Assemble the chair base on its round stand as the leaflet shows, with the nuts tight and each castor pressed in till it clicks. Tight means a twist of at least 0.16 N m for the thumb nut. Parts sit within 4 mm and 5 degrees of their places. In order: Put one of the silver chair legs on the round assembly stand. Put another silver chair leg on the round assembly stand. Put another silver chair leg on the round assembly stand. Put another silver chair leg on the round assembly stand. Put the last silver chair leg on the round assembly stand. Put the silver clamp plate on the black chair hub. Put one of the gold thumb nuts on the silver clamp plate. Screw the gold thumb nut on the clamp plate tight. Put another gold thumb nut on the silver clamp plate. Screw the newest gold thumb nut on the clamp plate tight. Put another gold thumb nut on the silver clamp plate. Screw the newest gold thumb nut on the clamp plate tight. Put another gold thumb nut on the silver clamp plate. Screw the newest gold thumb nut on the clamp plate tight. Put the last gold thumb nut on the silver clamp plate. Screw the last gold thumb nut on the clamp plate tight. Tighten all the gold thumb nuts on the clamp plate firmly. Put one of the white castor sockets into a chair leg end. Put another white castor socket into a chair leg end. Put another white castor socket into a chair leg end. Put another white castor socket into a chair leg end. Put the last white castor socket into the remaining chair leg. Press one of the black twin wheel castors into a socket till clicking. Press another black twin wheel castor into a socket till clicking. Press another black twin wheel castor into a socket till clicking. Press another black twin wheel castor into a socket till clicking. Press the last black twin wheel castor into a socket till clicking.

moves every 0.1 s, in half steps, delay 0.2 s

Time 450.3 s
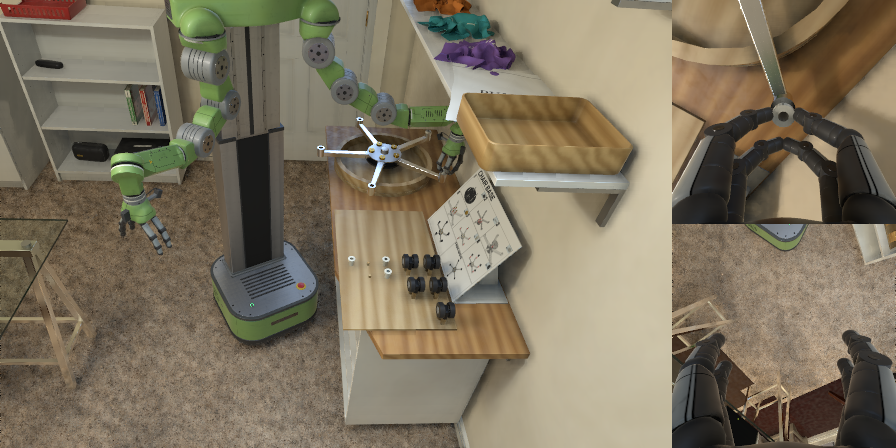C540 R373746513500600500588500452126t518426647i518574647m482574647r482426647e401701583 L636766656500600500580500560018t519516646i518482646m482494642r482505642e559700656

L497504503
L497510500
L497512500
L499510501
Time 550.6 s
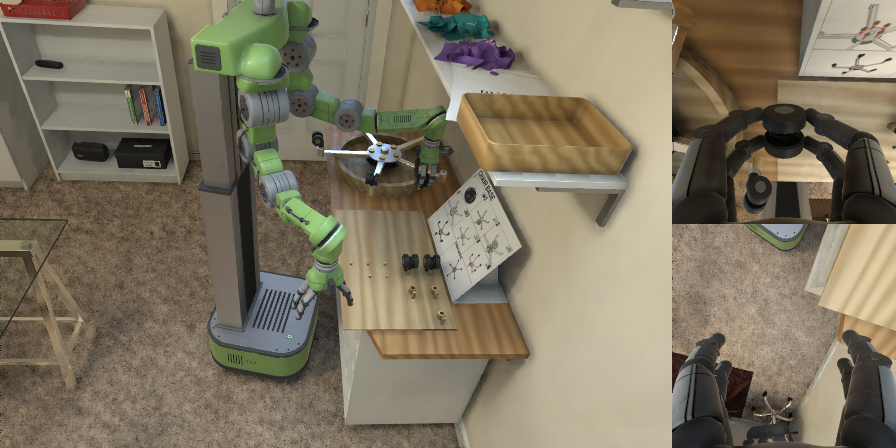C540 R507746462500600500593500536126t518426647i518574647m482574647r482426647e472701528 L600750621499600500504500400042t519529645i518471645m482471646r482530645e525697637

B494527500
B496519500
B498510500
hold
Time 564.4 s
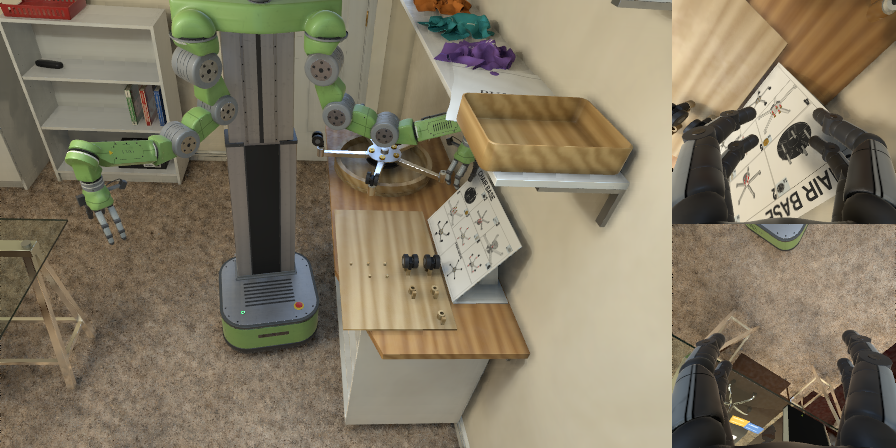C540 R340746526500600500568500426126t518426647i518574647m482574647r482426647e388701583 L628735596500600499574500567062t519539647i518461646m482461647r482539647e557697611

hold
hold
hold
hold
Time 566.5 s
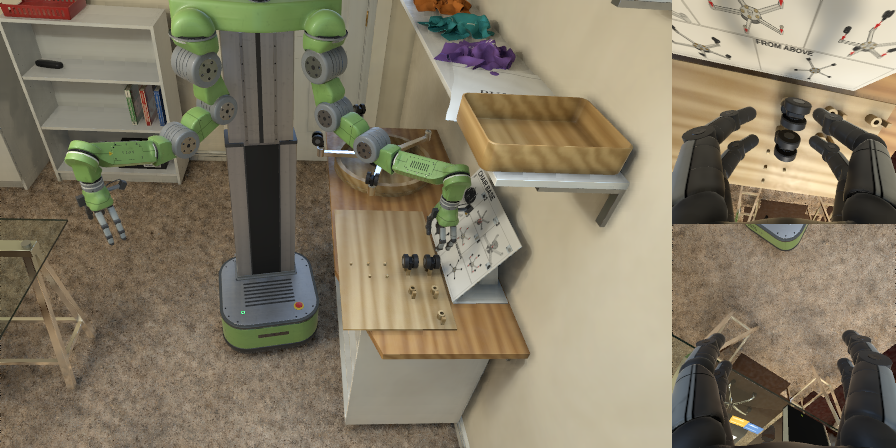C540 R340746526500600500568500426126t518426647i518574647m482574647r482426647e388701583 L602760537500600501509501400062t519539647i518461646m482461647r482539647e543699586

L500508500
L500500503
hold
hold
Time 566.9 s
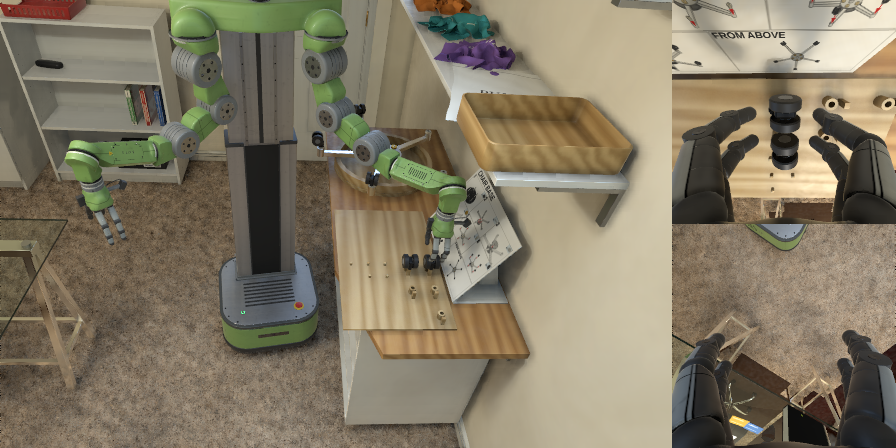C540 R340746526500600500568500426126t518426647i518574647m482574647r482426647e388701583 L601765535500600500501500400062t519539647i518461646m482461647r482539647e543700585

hold
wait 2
L501498501
hold
hold
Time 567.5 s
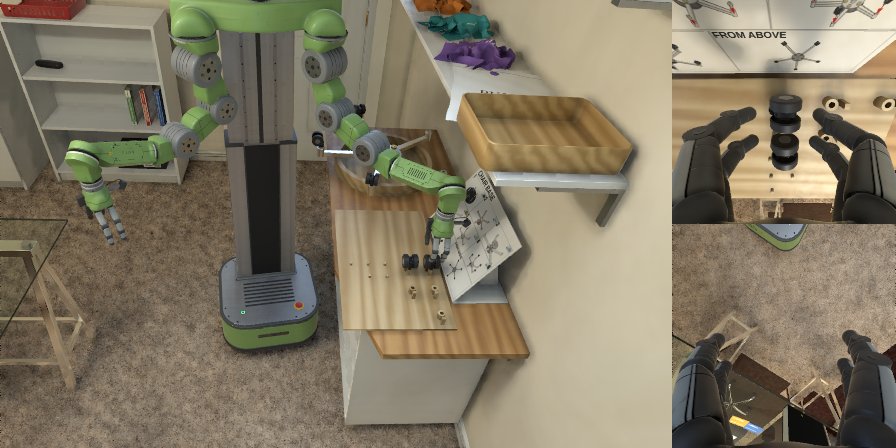C540 R340746526500600500568500426126t518426647i518574647m482574647r482426647e388701583 L601765535500600500501500400062t519539647i518461646m482461647r482539647e543700585

hold
L500516500500498500500
L500532497500496500500
L499538499
L500538500
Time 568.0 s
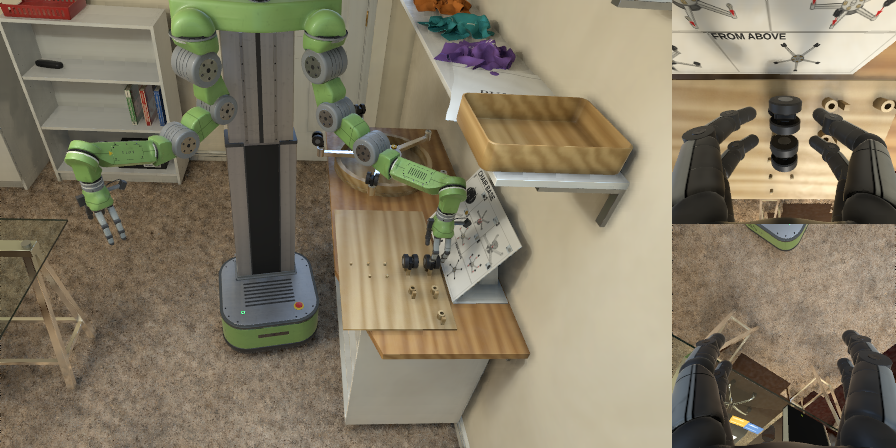C540 R340746526500600500568500426126t518426647i518574647m482574647r482426647e388701583 L601768534500600500502500400062t519539647i518461646m482461647r482539647e544701585

L500534503
L500524503
L497512503499500499500
hold
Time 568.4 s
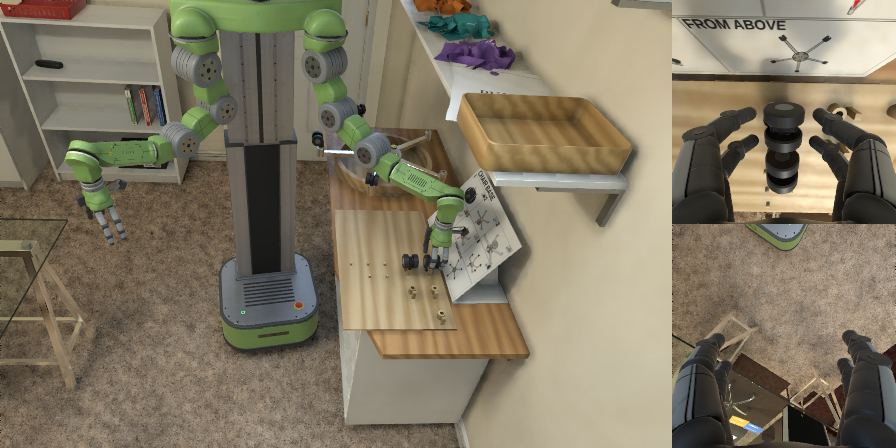C540 R340746526500600500568500426126t518426647i518574647m482574647r482426647e388701583 L601775534499600501503501400062t519539647i518461646m482461647r482539647e544702584

hold
hold
Lt500494500i500506500m500506500r500494499
Lt500489500i500511500m500511500r500489499
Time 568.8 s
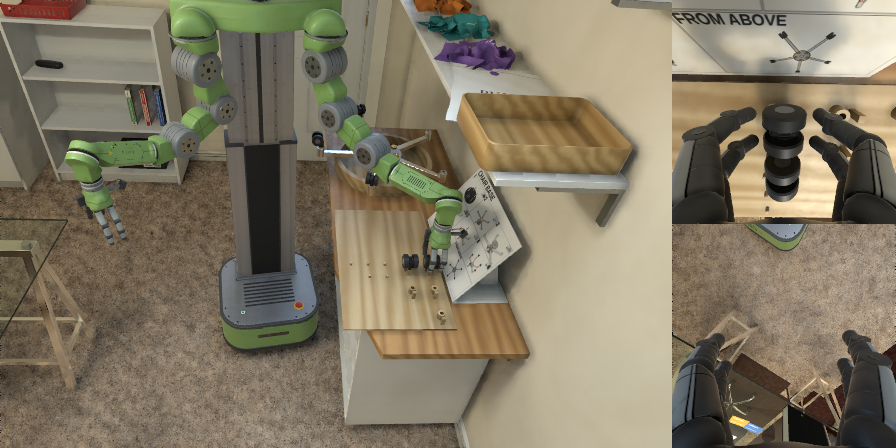C540 R340746526500600500568500426126t518426647i518574647m482574647r482426647e388701583 L601776534500600500503500400062t519539647i518461646m482461647r482539647e544703584

Lt500495500i500504500m500504500r500496500
Lt500488498i500517497m500517497r500483497
Lt500474491i500537486m500537485r500463486
Lt500460481i500553470m500554469r500447470
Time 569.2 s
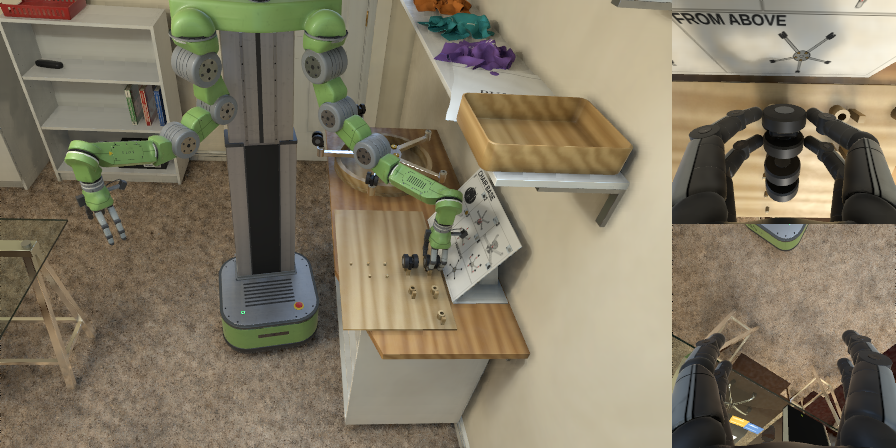C540 R340746526500600500568500426126t518426647i518574647m482574647r482426647e388701583 L601777534500600500503500400047t519532647i518469646m482468647r482531646e544703584

Lt500459479i500554467m500555466r500446467
Lt499462481i500552470m500552469r500449470
Lt499465483i500550472m500550472r500451473
Lt499466485i500548474m500549474r500453475
L500486503t500467485i500548475m500548475r500454476
L500464503t500467486
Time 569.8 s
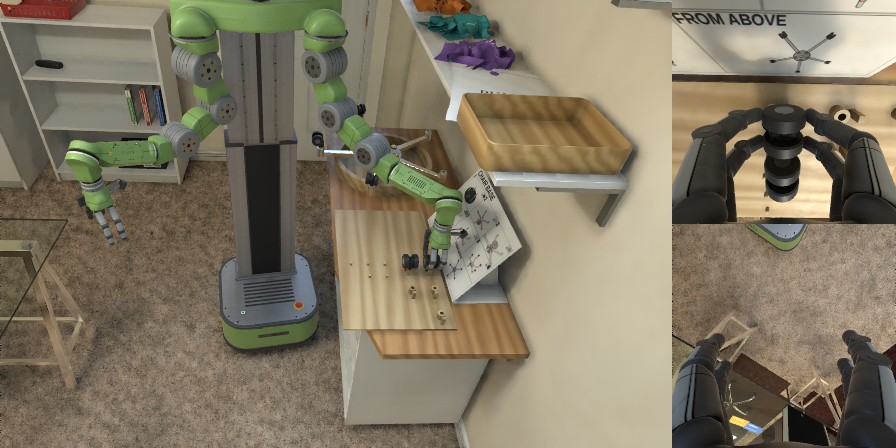C540 R340746526500600500568500426126t518426647i518574647m482574647r482426647e388701583 L601777534500600500503500400042t518529646i518471646m482470646r482529646e544703584

L501442507500498500500i500547476
L503428517500496500500
L510434547500490500500
L521456585501482501500t500468486m500547476r500455477
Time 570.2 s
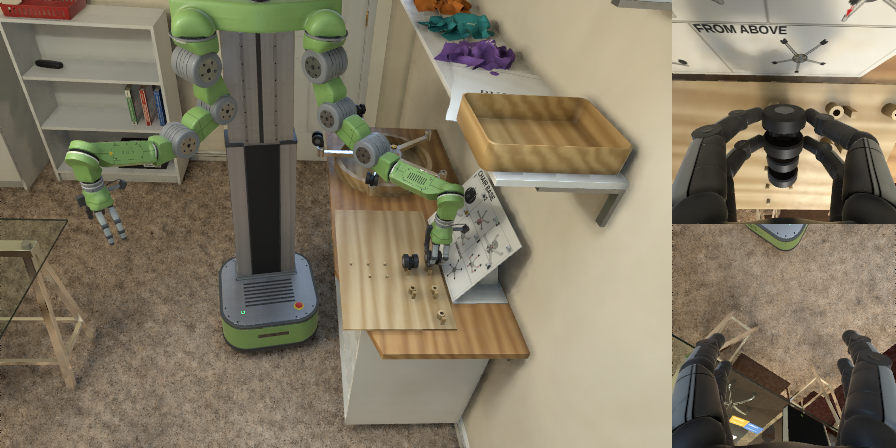C540 R340746526500600500568500426126t518426647i518574647m482574647r482426647e388701583 L602768535500600500504500400042t518529646i518470646m482470646r482529646e543701586

L530476610501476501500
L532482618501474501500
L531484620501474501500
L531484620501474501500
